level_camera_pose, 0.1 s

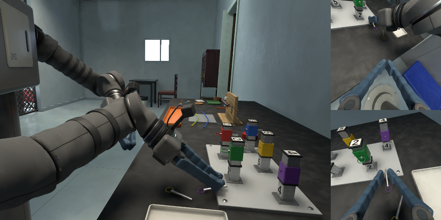R 121 252 433, 79 61 -9, -12 0 -99, 12. L -101 219 566, 36 64 -68, -76 -22 -62, 0. Camera 1103, 0 20 98, 100 -2 0
R530563358579561491488500401012 L475555392536564432424478438000

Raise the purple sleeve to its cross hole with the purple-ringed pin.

R528564358586550490488500401012 L475555392537564432424478438001
